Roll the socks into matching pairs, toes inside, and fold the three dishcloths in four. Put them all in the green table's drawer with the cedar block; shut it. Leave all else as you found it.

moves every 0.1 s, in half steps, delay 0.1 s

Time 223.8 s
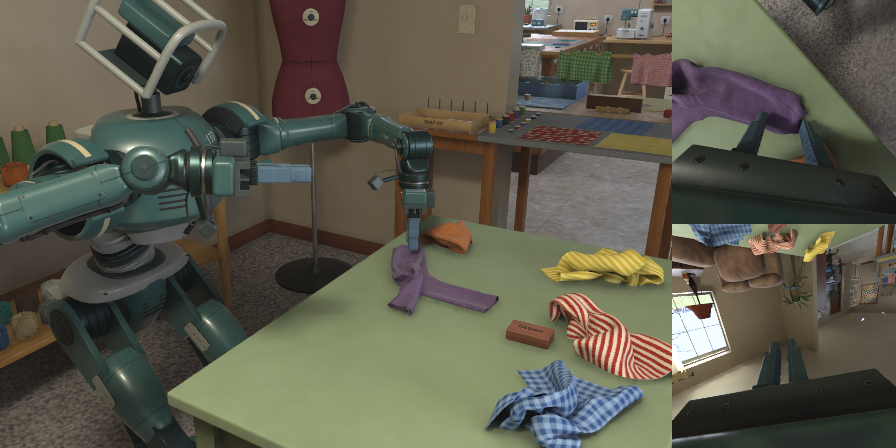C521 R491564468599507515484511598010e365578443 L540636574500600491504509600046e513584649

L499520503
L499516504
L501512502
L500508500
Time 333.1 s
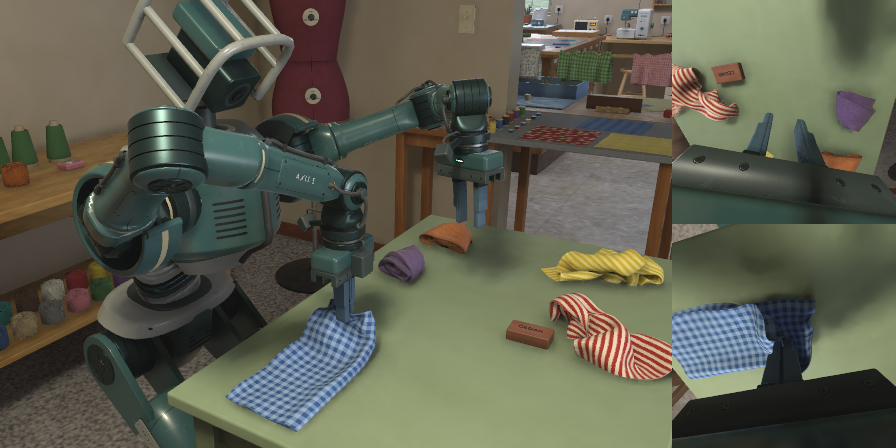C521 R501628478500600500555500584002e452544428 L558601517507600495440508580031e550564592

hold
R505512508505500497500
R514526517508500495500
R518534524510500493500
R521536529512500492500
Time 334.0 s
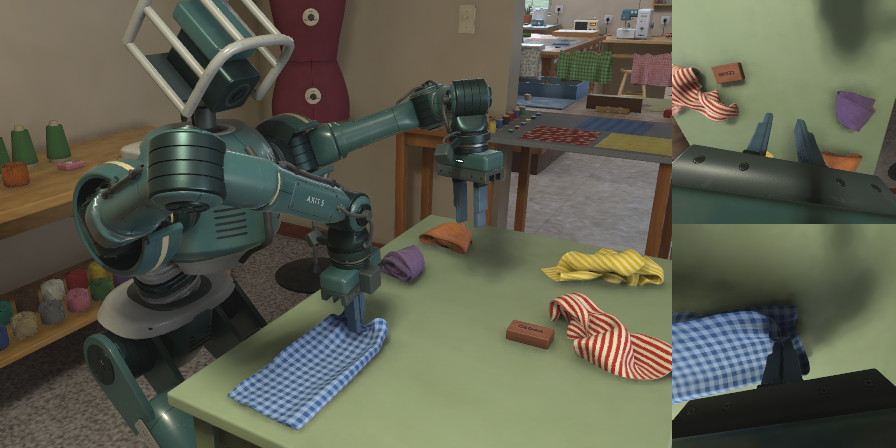C521 R507637485507599511554487583009e458551428 L558601517507600495440508580031e550564592

hold
R500494500500500500522
R498478501
R500462500500500500505
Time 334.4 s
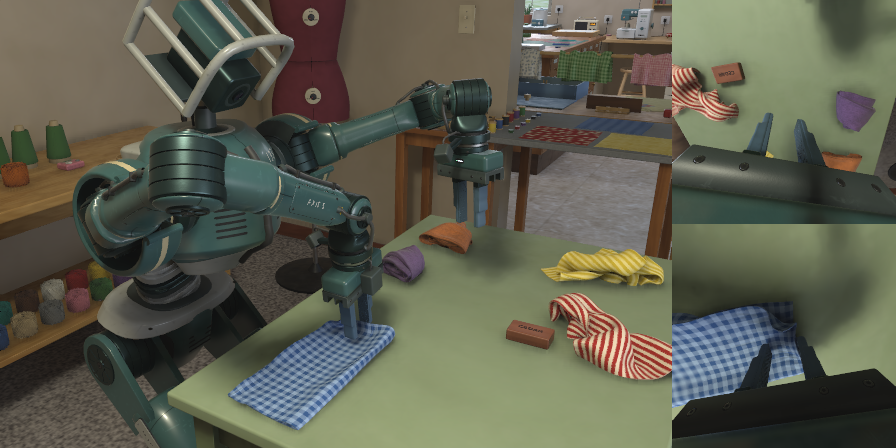C521 R507636486507599512554486583045e457551427 L558601517507600495440508580031e550564592

R499454498e479478501
R497456495
R490470488497500502500
R482486476493500504500
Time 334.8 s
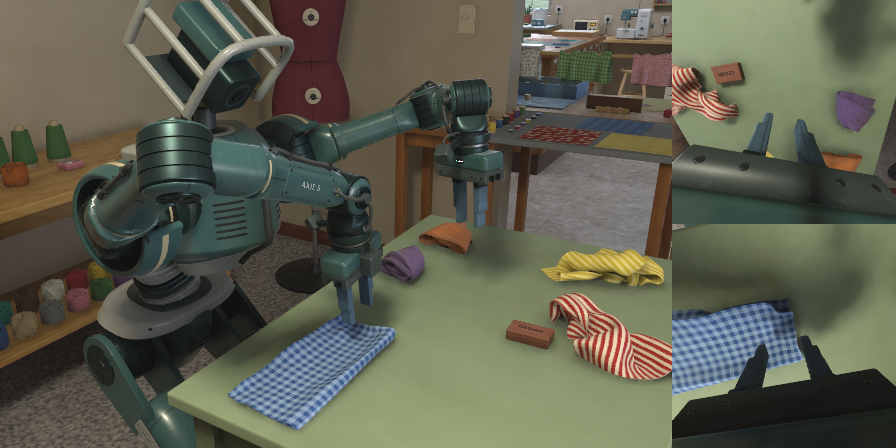C521 R507627485507599512554486583046e453547427 L558601517507600495440508580031e550564592

R471496459492500505500
R463498447492500505500
R457498437492500505500
R455498438492500505500e446496475
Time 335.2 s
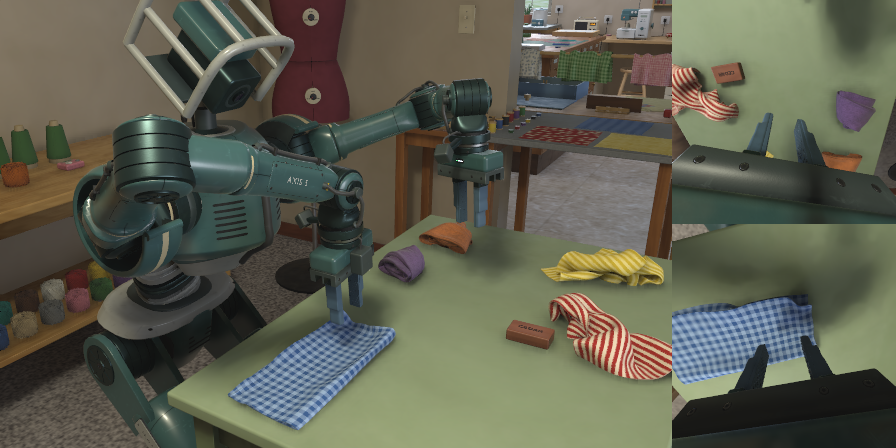C521 R500626476504600506555493584046e445547422 L558601517507600495440508580031e550564592

R460500445492500505500
R469498456492500505500
R483500473
R493500490
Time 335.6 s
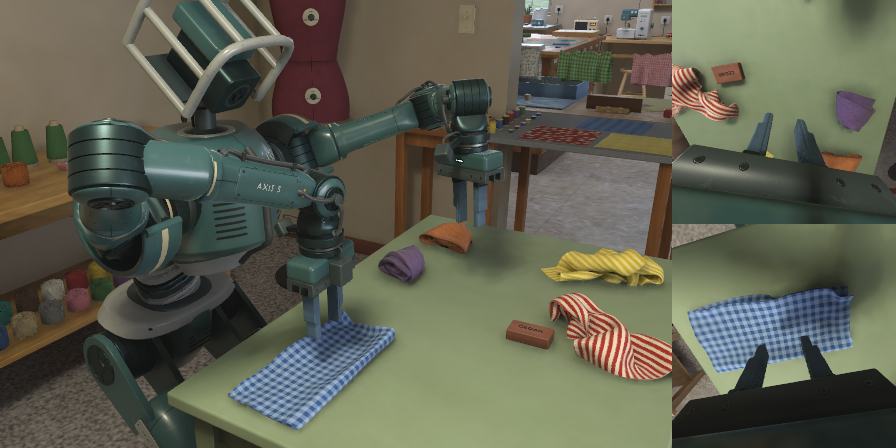C521 R492626465500600501555499584046e437547419 L558601517507600495440508580031e550564592

hold
hold
R499516498500502500503
R498532497500504500504
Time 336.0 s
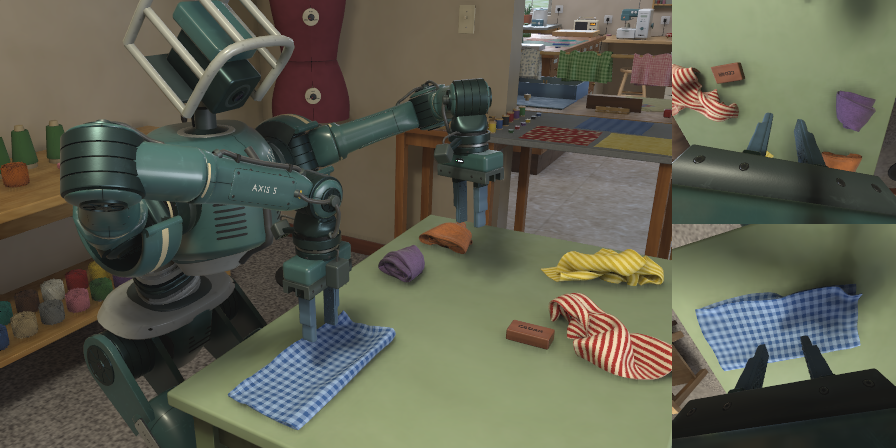C521 R492626465500600500555500584046e437547419 L558601517507600495440508580031e550564592

R498546494500506500500
R498550494
R497548495500504500500e515512497
R498540497500504500500
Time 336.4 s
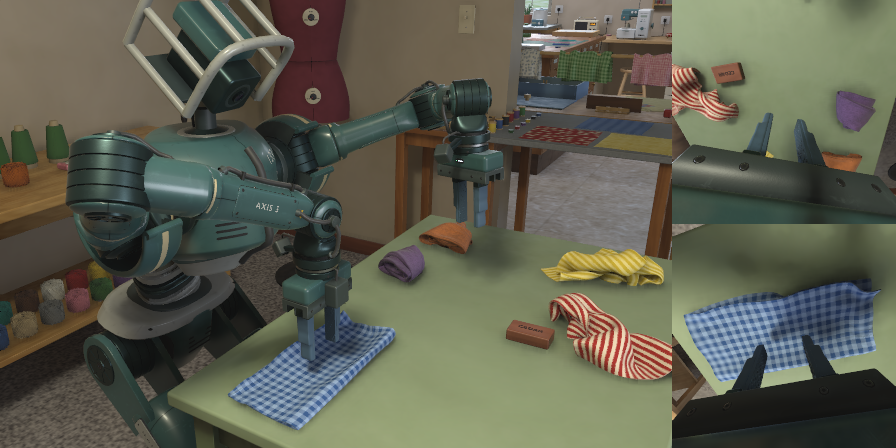C521 R492635463500600500557500582050e440551418 L558601517507600495440508580031e550564592

R499532498500504500503
R499522498
R500510500
R500506500500500500490
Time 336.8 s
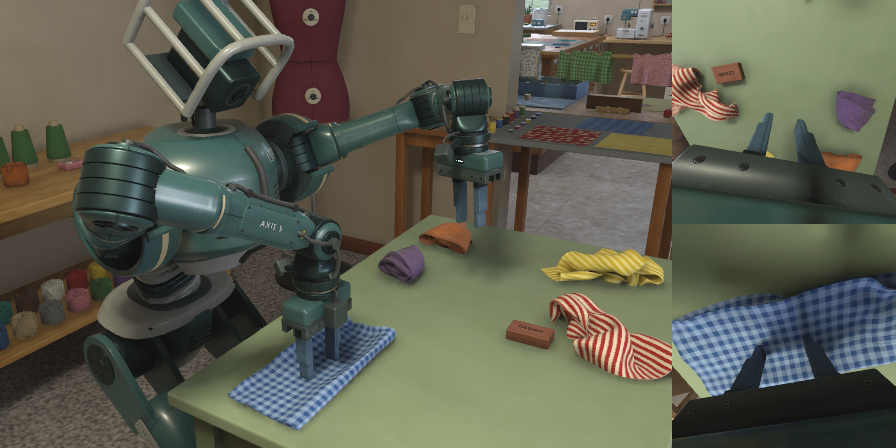C521 R491641463500600500559500581053e441552418 L558601517507600495440508580031e550564592

R500506500500500500490
R500506500502500499490
R501506502502500499490
R501506502502500499490
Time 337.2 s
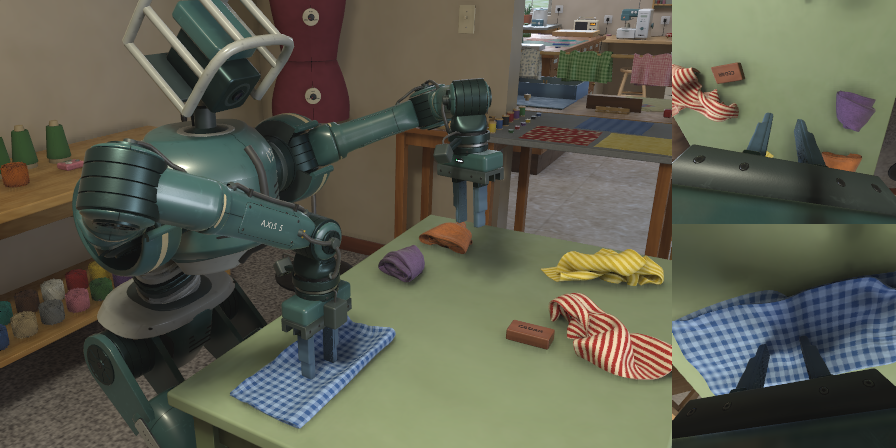C521 R491641463500600499559501581037e441552418 L558601517507600495440508580031e550564592

R501506502502500499490
R500506500503500501490
R500506500503500501490
R500506500502500499490
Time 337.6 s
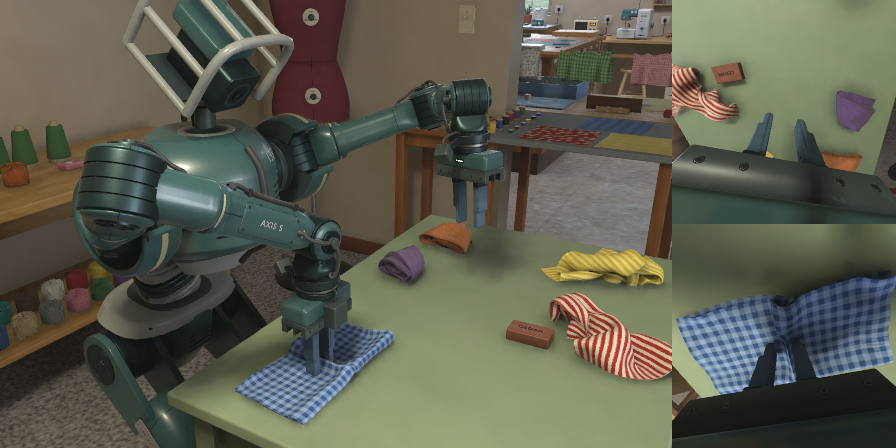C521 R491641463500600500559500580019e441552418 L558601517507600495440508580031e550564592

R501506502502500499493
R501506502500500500493
hold
hold
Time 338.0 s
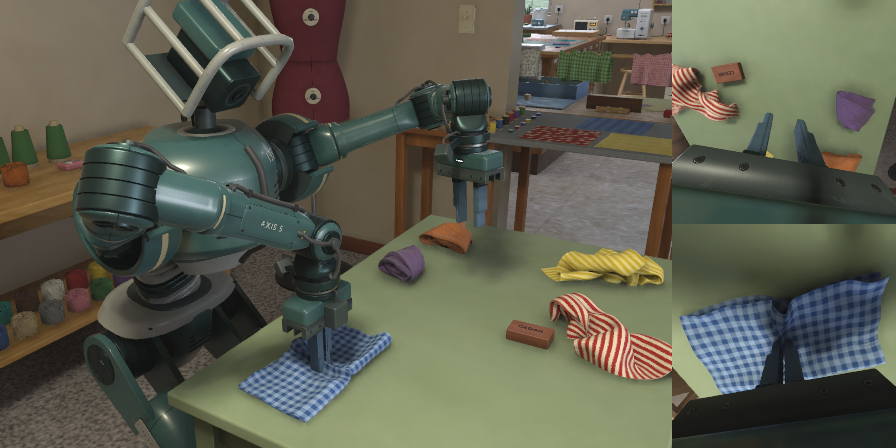C521 R492641463500600500559500580004e442552418 L558601517507600495440508580031e550564592

hold
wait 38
R497494499
R497480499
R500466500
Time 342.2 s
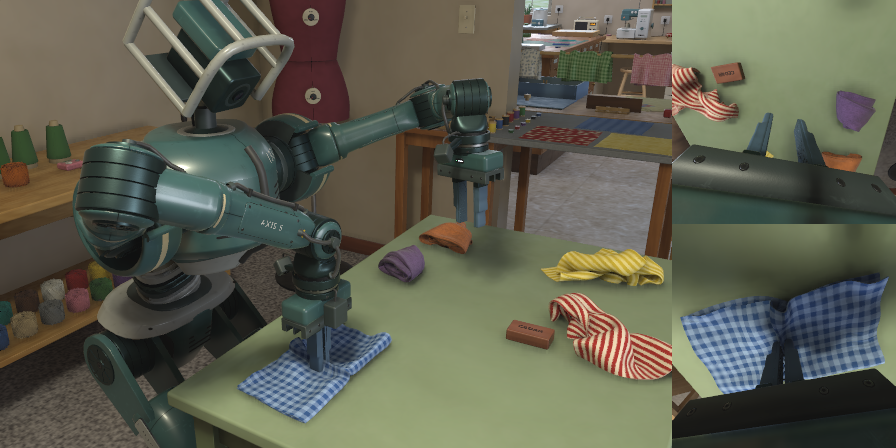C521 R491639463500600500559500580004e441551418 L558601517507600495440508580031e550564592

R500460500
R500458500
R500458500e482482505
R500462500e484482505
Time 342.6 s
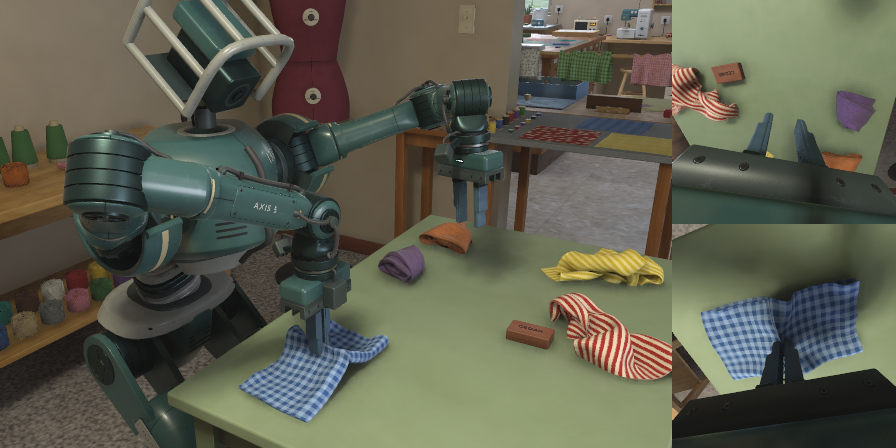C521 R491631463500600500560500580004e437548418 L558601517507600495440508580031e550564592

R500470500500498500500e488488503
R500484500e494494502
hold
hold
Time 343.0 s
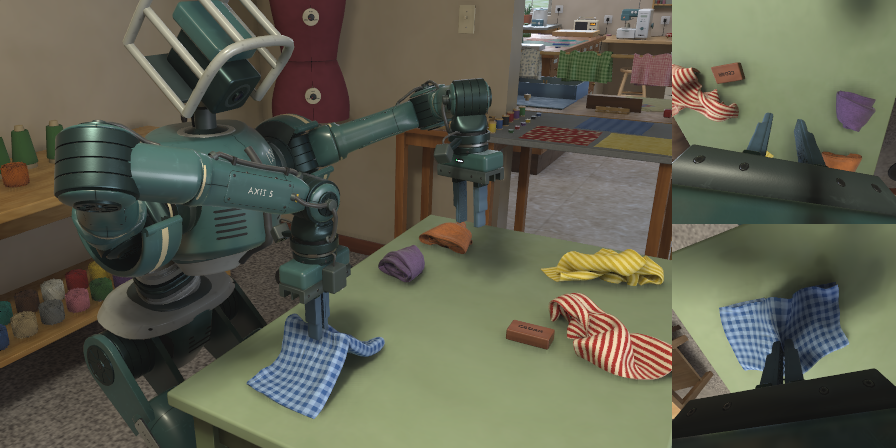C521 R491627463500600500559500581004e435547419 L558601517507600495440508580031e550564592

R500500500
R500498500
R500488500
R500476500
R500466500
R500460500
